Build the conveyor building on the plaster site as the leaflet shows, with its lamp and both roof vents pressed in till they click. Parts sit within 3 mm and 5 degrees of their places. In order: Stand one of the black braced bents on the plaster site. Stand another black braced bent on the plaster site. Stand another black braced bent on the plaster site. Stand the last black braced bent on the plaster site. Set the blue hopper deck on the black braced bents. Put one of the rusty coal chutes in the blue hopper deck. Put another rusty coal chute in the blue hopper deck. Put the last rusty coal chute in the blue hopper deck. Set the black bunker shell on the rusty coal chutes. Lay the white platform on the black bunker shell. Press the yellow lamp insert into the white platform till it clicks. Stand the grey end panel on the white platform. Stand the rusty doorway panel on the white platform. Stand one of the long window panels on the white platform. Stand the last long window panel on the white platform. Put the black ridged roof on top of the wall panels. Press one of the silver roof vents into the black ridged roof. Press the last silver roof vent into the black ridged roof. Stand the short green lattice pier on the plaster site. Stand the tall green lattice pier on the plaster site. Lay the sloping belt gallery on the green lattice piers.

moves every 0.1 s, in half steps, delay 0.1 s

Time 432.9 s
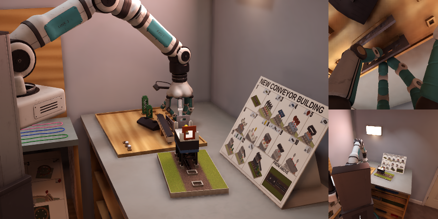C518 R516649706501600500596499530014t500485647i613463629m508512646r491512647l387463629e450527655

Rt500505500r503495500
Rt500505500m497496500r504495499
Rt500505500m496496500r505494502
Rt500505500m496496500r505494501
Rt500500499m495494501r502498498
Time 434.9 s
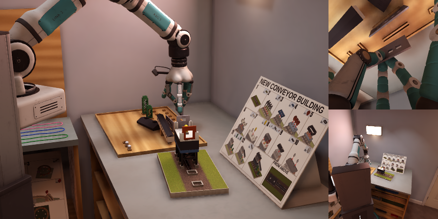C518 R515630695501600501596499529002t500491647i602467638m507507648r494506649l398467638e445514648

R495434385498504500500
R494440382498504500500
R494444380498506500500
R493448378
R495454375498504500500
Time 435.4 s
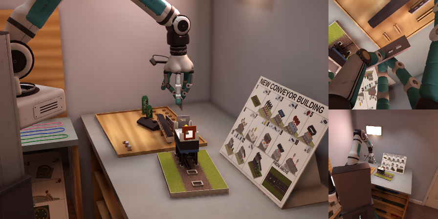C518 R514614665501600500597499524002t500491647i602467638m507507648r494506649l398467638e436497630

R495460375498506500500
R495466373498506500500
R495474371498504498500
R493486378496504499500
R494500392496504501500
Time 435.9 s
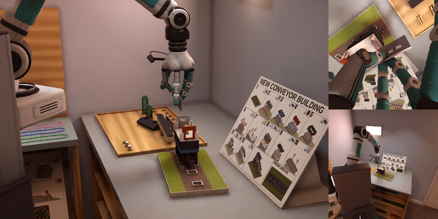C518 R513605631502600500598498520002t500491647i602467638m507507648r494506649l398467638e428488616

R496518418498504500500
R497534444
R497540470
R498534488
R500520498
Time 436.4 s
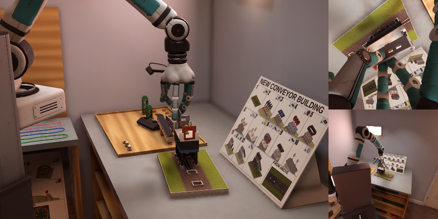C518 R512612615502600499598499518002t500491647i602467638m507507648r494506649l398467638e429489610

R498506500
hold
hold
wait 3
R496498501
hold
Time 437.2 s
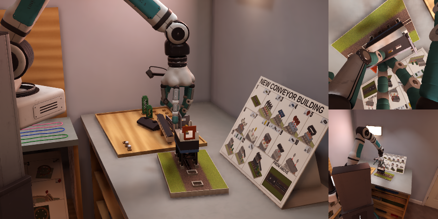C518 R512614615502600498598498518002t500491647i602467638m507507648r494506649l398467638e430489610

hold
hold
R498504500
R498510500
R498512500498500498500
R500510498
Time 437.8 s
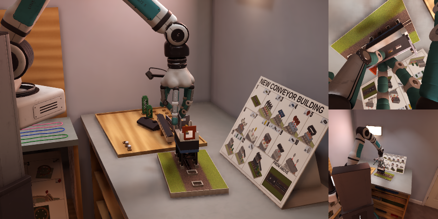C518 R512615615502600498598498518002t500491647i602467638m507507648r494506649l398467638e431490610

R498508498500500500500
R498510498
R498512500
R498514500
R498512500t500503499r505494496l501500501
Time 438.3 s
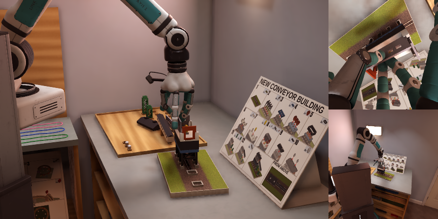C518 R512619615502600498598498518002t500491647i602467638m507507648r494506649l398467638e432491610

R498512498
R498512498
R498510498
R498506500
hold
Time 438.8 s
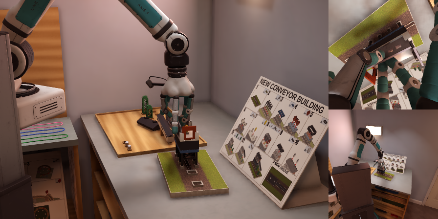C518 R512622615502600498598498518002t500491647i602467638m507507647r494506649l399467638e434492610

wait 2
Rt500502499m498499499r503497498
R498498500t500501500m500500501r501500500
Rt500499500m500501500r499501499
Rm500501500
Rt500498500m500501499r499501499
R498496500m501501500
R498482500t500495500i501500500m503504500r498504500l499500499
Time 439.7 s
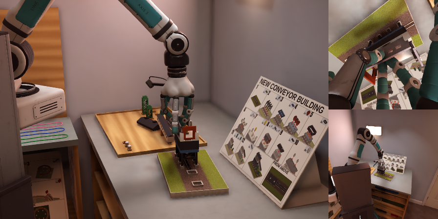C518 R512622615502600498598498518006t500490647i602467638m507508648r493508648l399467638e434492610

R498466502t500493499i505498496m504506499r496507499l494498496
R497460521500496500500t500492499i507497494m504507499r496508499l491498493
R495462545500494500500i508497493m502505499r497506499l492498493
R491476576500490502500t500498500l496499496
R489490599500486502500m500501500r500501500l495498496
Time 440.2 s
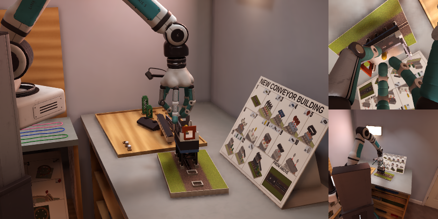C518 R511614622502600498598498521022t500481647i610464632m511515646r489515647l393465634e430489613

R489506615500484502500i502500498
R488514621502484500500l494498495
R488520623502484502500i501500499l497499497
R488522621502482502500
R488528621502482502500
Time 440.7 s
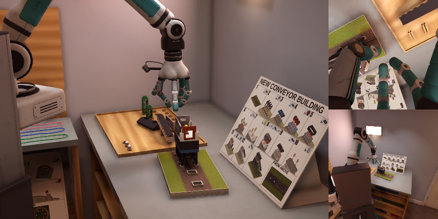C518 R509616650501600498594499534023t500481647i612464630m511516646r489516647l387463629e432492623

R488532619502484500500
R488536619502484500500
R488540617504484501500l497499497
R489546615504484501500
R490550609502484500500
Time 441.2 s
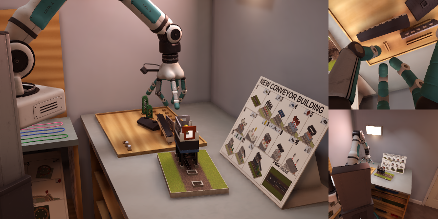C518 R506626682500600499588500548023t500481647i613464629m511516646r489516647l389464631e438502639

R490552595502486500500
R491554574502490500500
R495554545502494500500
R497548523
R499528506
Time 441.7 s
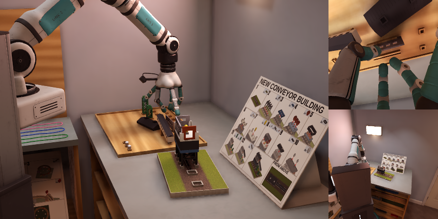C518 R504640705500600499582501557023t500481647i613464629m511516646r489516647l388464630e442516653

R500508500
R500498498502498500500
hold
hold
hold
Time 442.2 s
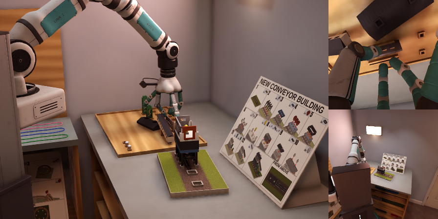C518 R504644706500600500581500558023t500481647i613464629m511516646r489516647l388464630e443518654

hold
hold
R499498496
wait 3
R500508500
R500520498500502500500
R500522498
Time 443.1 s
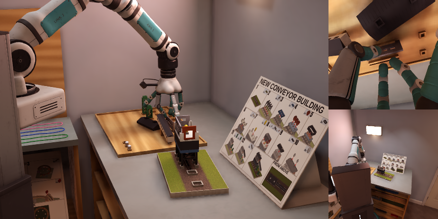C518 R505645706500600500582500558023t500481647i613464629m511516646r489516647l388464630e444518655

R500518498
hold
R498502498
hold
hold
Rt500502500m499499500r501498500l499500499
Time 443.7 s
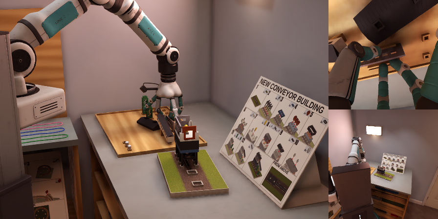C518 R505649706500600500582500557023t500481647i613464629m511516646r489516647l388464630e445521655

Rt500505500m497496500r503495500
Rt500505500
Rt500505500m497496500r503495500
Rt500505500m497496500r504495500
Rt500505500m497496500r504495500
Rt500505500m497496500r504495499
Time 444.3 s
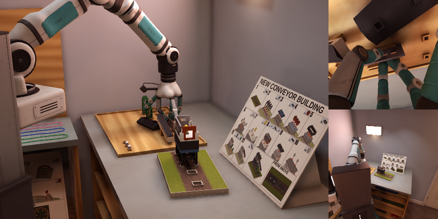C518 R505649706500600500582500557010t500488647i613464629m508511647r492510647l389464631e445521655

Rt500506499m496495499r505494501
Rt500503498i499500501m498497498r503496499l499499499
Rt500503497i496501504r503497496l501500501
R500498498i495502505m498497497l502501502
R500490498i494502505l503501503
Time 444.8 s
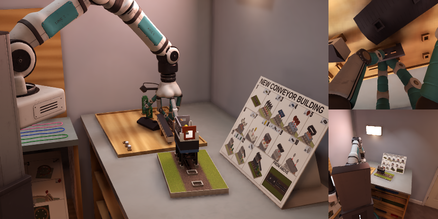C518 R505649706500600500582500557004t500491647i612464630m507509647r494506649l389464631e445521655

R500482498i497501503l503501503
R498474498
R498474498i497501502
R500482498t500502499i498500501l501500501
hold
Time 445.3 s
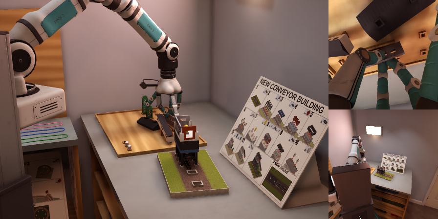C518 R505645706500600500582500557004t500491646i607466635m507509647r494506646l393465635e444518654

Ri497501502
hold
R500494498
R505476491
R511456480500502500500
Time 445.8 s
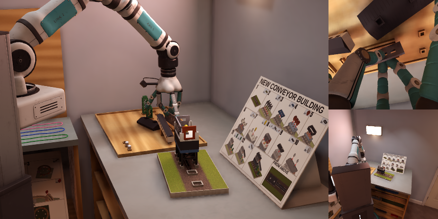C518 R505642706500600500582500557004t500491646i602467638m507509647r494506646l394465635e443517654

R525444462500504500500
R536440444500506502500
R547440422500506502500
R551442407500508502500
R549446397500510502500
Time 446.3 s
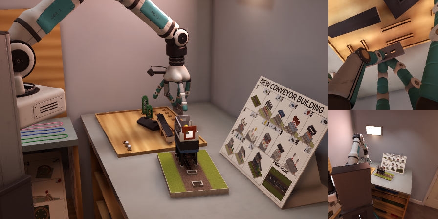C518 R514629692499600500584501554004t500491646i602467638m507509647r494506646l394465635e443510646

R546450392500510502500
R540456389500510500500
R531458384498510500500
R522462381498510502500
R518466380500510502500
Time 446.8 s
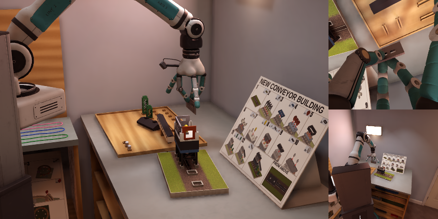C518 R524617663498600501589501546004t500491646i602467638m507509647r494506646l394465635e444503631

R510470379500512502500
R502474380498512500500
R495480387498510500500
R491486398498508502500
R489494417498506502500
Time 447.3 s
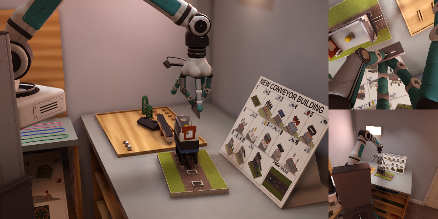C518 R526610632497600502593502537004t500491646i602467638m507509647r494506646l394465635e441497617

R488504437500504500500
R490514463500504500500
R493520481
R497516492
hold
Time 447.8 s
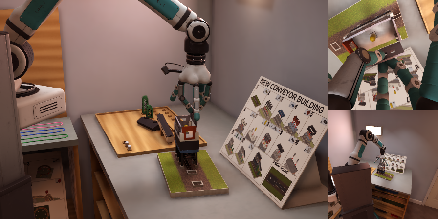C518 R524613620496600502594503533004t500491646i602467638m507509647r494506646l394465635e441496611

hold
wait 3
R496498501r503497497
hold
hold
hold
